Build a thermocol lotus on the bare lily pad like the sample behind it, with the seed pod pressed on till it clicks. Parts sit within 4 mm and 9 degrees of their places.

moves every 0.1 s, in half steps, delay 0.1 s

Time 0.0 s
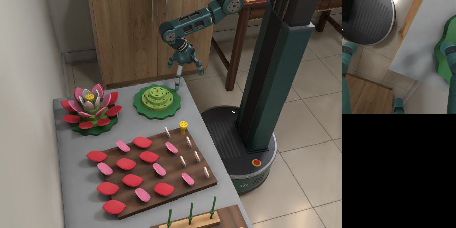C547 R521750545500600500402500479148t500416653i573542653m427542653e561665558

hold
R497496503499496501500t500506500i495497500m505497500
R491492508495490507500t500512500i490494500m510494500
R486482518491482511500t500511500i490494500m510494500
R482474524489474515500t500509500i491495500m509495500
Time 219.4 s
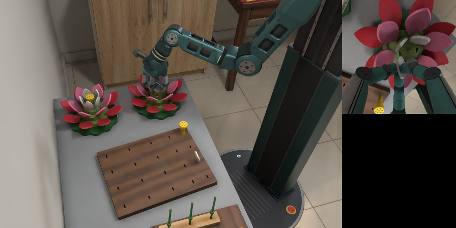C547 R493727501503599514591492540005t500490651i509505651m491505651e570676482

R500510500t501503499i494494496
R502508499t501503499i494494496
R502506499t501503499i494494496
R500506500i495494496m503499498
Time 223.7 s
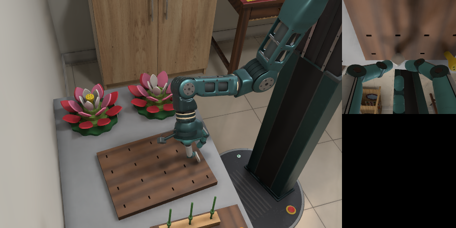C547 R527732430524597510511487599025t500479652i518511652m482510652e577678464

R500502500
hold
hold
R501510502
R503522503
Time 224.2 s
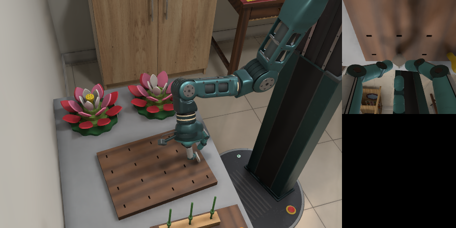C547 R527733430524597510511487599025t500479652i518511652m482510652e577678464

R508530504
R510534503
R508528504
R504518501
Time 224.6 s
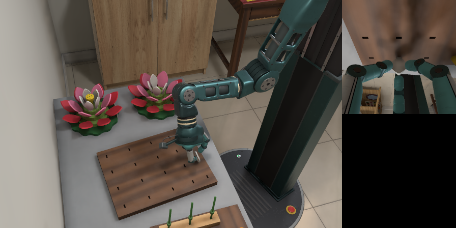C547 R529740430524597510511487599025t500479652i518511652m482510652e579679465

R502508499
R500504500
hold
hold
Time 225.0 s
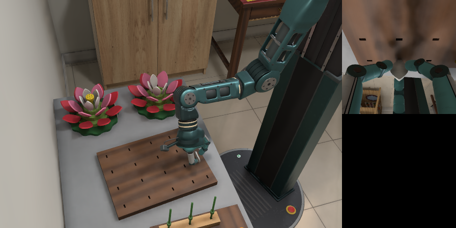C547 R529742431524597510511487599025t500479652i518511652m482510652e579679465

R500498500t500503500i498499500m502499500
Rt500508500i494496500m504498500
Rt500505500i492495500
Rt500505500i496498500m504498500
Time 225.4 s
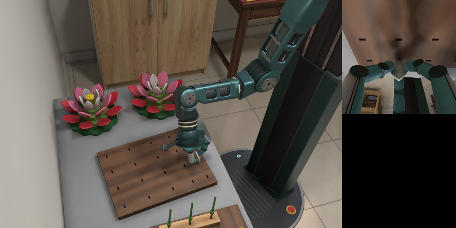C547 R529741431524597510511487599016t500484652i514508652m485509652e579679465

Rt500504500i496498500m504498500
Rm504498500
Rt500502499i497498499m503498499
Rt500505497i492496496m507496496
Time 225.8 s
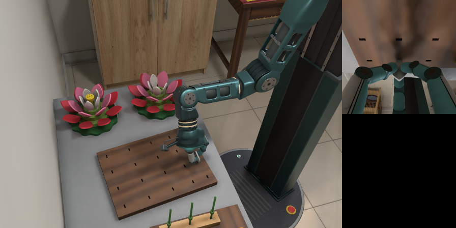C547 R529741431524597510511487599008t500488652i510506652m488507652e579679465

Rt500501499i499499499m502499499
Rt500504499i496497498m505497498
Rt500504499i495497498m506496497
R500498500
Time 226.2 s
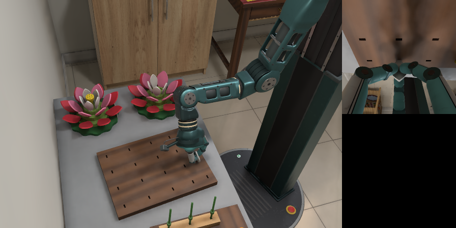C547 R529741431524597510511487599005t500490651i509505651m489506652e579679465

R500494500
R500484500
R500476500
R502470499
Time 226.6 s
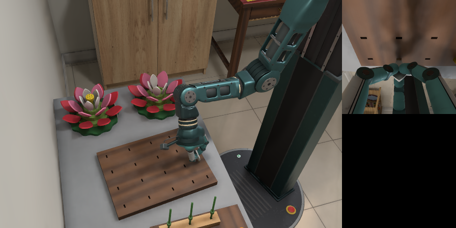C547 R529738431523597510511487599004t500491651i508505651m490506652e579679465

R501464502502498499500m507496497
R498454507501494504500
R496444512502488512500i496498498
R496444525504478524500i496499498m506497497
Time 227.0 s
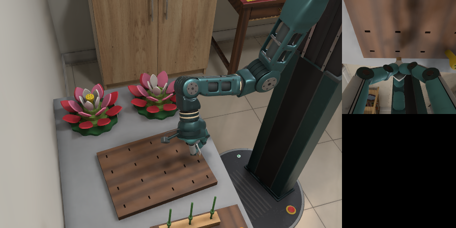C547 R528728432519598512507487599004t500491651i508505652m490506652e580679465

R494448536506468536500t500502499i497499498m505497497
R492454543508460542500t500501499i497499498m504498497
R491462546513458542500i498500499m504498498
R489470546516456541500t500502499i497499498m505497497
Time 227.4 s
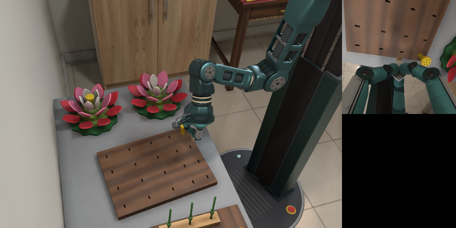C547 R526718441485597518484480597004t500490651i508505651m490506652e590681469

R489476546518454540500i496499498m506496497
R489478546520454538500t500503499i496499498
R489480546521452535500i496499498
R488484549523452534500i496499498
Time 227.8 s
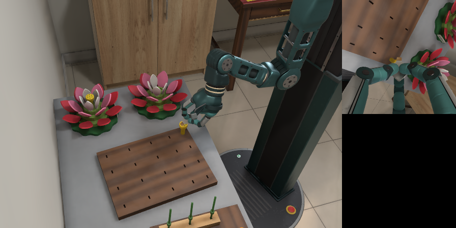C547 R522713451451585519460459582004t500491651i508505651m490506652e601682473

R488486549525452534500i496499498
R487488547528450531500i495499498
R487488547529450528500i495499498
R485490548530450525500i495499498
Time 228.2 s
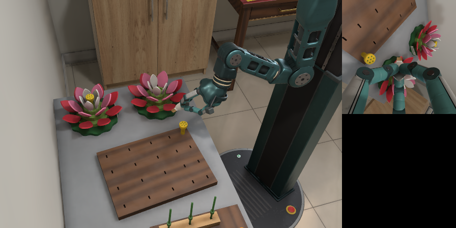C547 R519709462427567511447434554003t500491651i508505651m490506652e613681475

R485490548533450522500i496499498
R485492548534450520500i496499498
R486494550536450517500i496499498
R486494550536450513500i496500498
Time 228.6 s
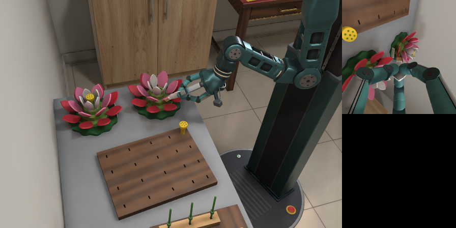C547 R515707473416554496446417514003t500491651i508505651m490506652e617680471

R483494548537448510500i496500498m507496496
R482496546537450508500i496500498
R482498546538450506500i496500498
R483498548539450503500i496500499
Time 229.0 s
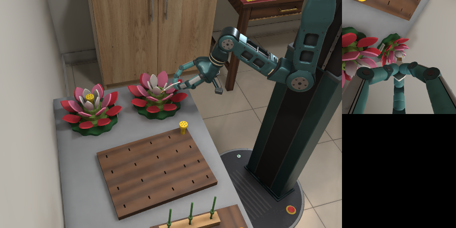C547 R511706483418553478454416470003t500491651i508505651m490506651e610681469

R483498548540450501500i496500499
R484500546541450496500i496500499
R484500546540452494500i495500498
R482502546539452490500i495500498
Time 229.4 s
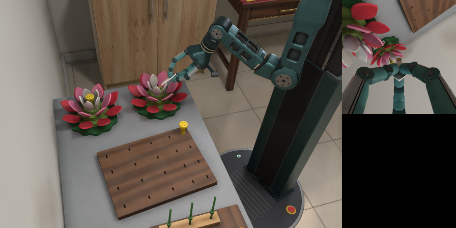C547 R508706493430562466472432433003t500491651i508505651m490506651e599682474

R482504546540452488500i495500498
R482506545542454485500i495500498
R482508545540454482500i495500498
R482510545540454480500i495500498
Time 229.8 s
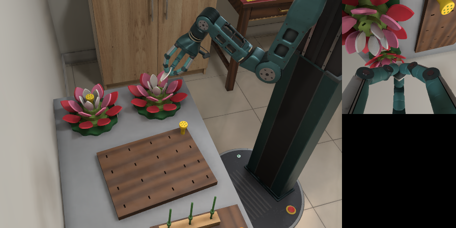C547 R505708503451580465495458410003t500491651i508505651m490506651e586681480

R481514543539456478500i496500498
R484520539536460477500i496500498
R484524538534462475500i496500498
R486532532528468477500i496500499
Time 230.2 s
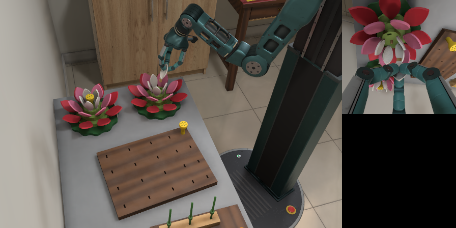C547 R502713513476594477520482404003t500491651i508505651m490506651e576678484

R488538527525474481500i496500499
R493542517517482488500i495500499
R496544508508490493500i495500498
R499534503i495500498
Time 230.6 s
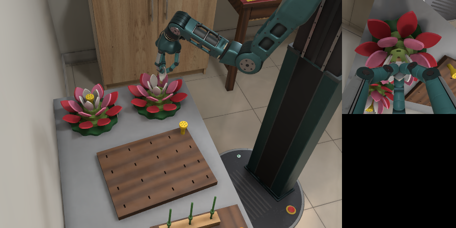C547 R500722518489599487532491406003t500491651i508505652m490506651e572676484

R500522500502500499500i496500498m506497497
Ri496500498
Ri496500498
R500500500i496500498m507496497
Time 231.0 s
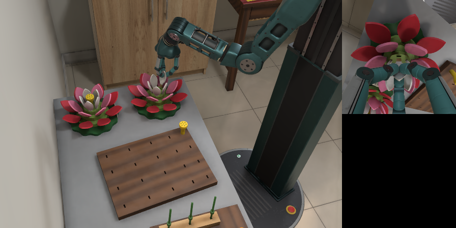C547 R500725518490599488533492406003t500491651i508505651m490506651e572677484

Ri496500498
Ri496500498m507496496
R500504500502500499500i495500498
R500510500503498497500i495500499m506497497
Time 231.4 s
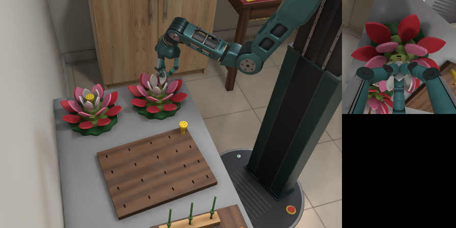C547 R500725518490599489532492406003t500491651i508505651m490506651e572677484

R499512498i495500498
R499510498i495500498
R500508500i496501498
R500506500t499502499i496501498m505497497
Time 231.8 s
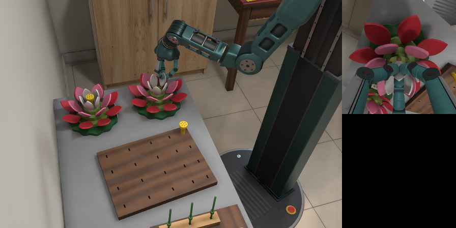C547 R500728517491599489533493406003t500491651i508505651m490506652e572677484

R500506500i497501499
R499506498i496501498m507496496
R499504498i496501498
Ri495501498
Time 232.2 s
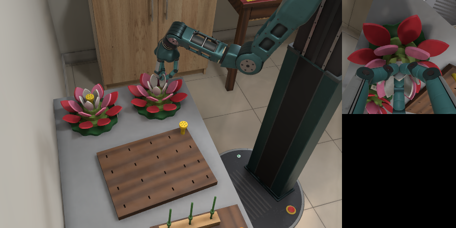C547 R500729517491599489533493406003t500491651i508505651m490506651e572677483

Ri495501499
Ri496501499
Ri495501499
R500506500500502500500i495501499
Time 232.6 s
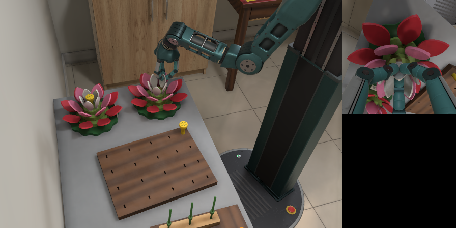C547 R500729517491599489533493406003t500491651i508505651m490506651e572677483

R501510502i495501498
R500510500t499502499i495501498
R500508500498500501500t499502499i496501498m506497497
Rt499502499i496501498
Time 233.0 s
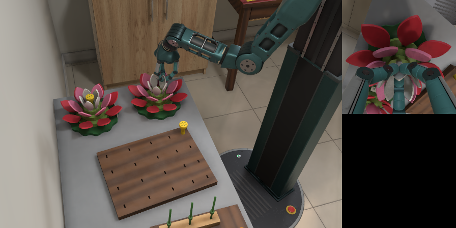C547 R500731517491599489532492406003t500491651i508505651m490506651e572677484

Rt499502499i496501499m507497497
R500500500t499502499i496501499
Rt499502499i496501499
Ri497500498m505497497
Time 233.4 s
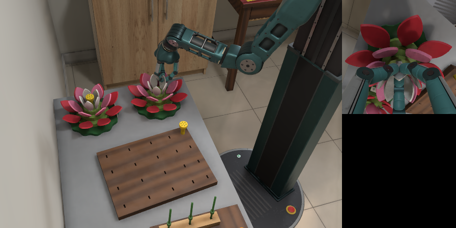C547 R500731517491599488532492406004t500491651i508505652m490506652e572677484

R500502500t500501500i499500500m502499499
Rt500499500i501500500m499500500
R500498500t500498500i501501500m499501500
R500494500t500497500i502501500m498501500
